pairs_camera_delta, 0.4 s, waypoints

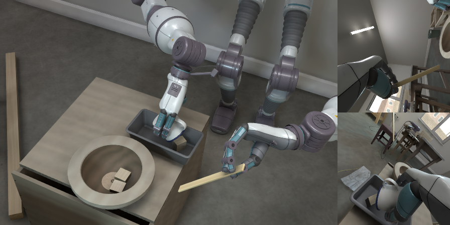R 0 36 1388, -16 65 75, -41 65 -65, 74, tips 22 10 153, 30 106 155, 6 104 154. L 153 134 995, -60 72 -34, 71 68 17, 0, tips 22 -47 153, 30 -68 154, 6 -66 154. Camera 1483, 5 -70 -71

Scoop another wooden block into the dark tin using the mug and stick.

R: position x=+1 y=+0 z=-2 rotation rx=+0.4 ry=-0.7 rz=+0.6 grip=-15 thumb thumb_x=+1 thumb_y=+29 thumb_z=-3 index index_x=+0 index_y=-19 index_z=-1 middle middle_x=+1 middle_y=-9 middle_z=-2 | L: position x=+0 y=+0 z=+0 thumb thumb_x=+1 thumb_y=-21 thumb_z=-8 index index_x=-1 index_y=+12 index_z=-5 middle middle_x=+1 middle_y=+8 middle_z=-4
